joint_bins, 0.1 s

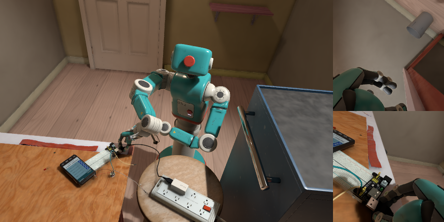R joints 121 5 -106 56 73 -108 159, 502 -106 770, 47 -10 -88, -29 -96 -5, 11, tips 9 20 82, 14 40 83, 4 43 82, -6 28 37, -14 27 34. L joints 61 10 -79 105 -11 -32 -27, 373 -161 682, 92 -37 -15, 37 93 0, 20, tips 10 -16 82, 15 -46 83, 4 -46 83, -7 -26 44, -14 -26 40. Torso joints 90. Camera 953 245 1426, -71 -29 -64, -43 90 6

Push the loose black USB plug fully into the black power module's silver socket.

128 130 129 129 129 127 127 0 128 128 128 128 128 128 128 128 128 128 128 128 128 128 128 128 128 128 128 128 128 128 81 128 128 128 128 128 128 128 128 128 128 128 128 128 128 128 128
